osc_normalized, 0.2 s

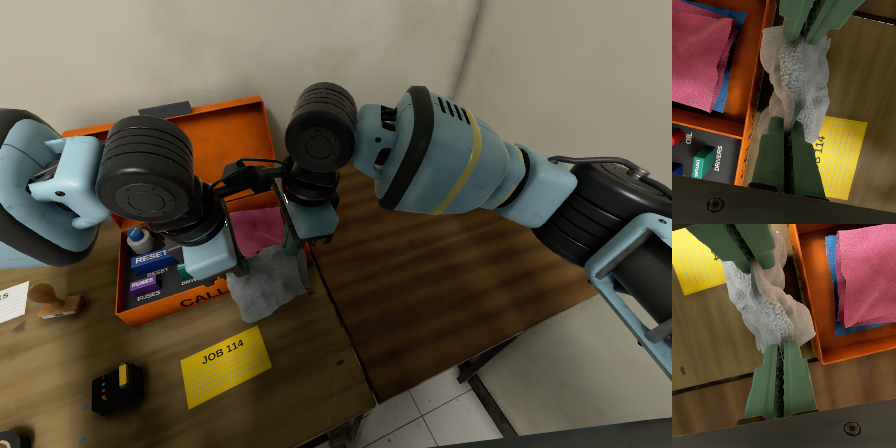R 478 33 938, 3 27 -96, 95 29 11, 3. L 451 109 935, 16 -12 -98, -95 -29 -11, 3. Base. Head -6 49. Camera 192 -8 1307, 66 -7 -75, -10 -100 0

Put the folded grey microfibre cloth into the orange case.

[0.056, 0.014, -0.042, 0.001, -0.030, -0.001, 0.94, 0.055, 0.014, -0.035, 0.005, -0.025, 0.001, 0.93, 0.000, 0.000, 0.000, 0.000, 0.000]
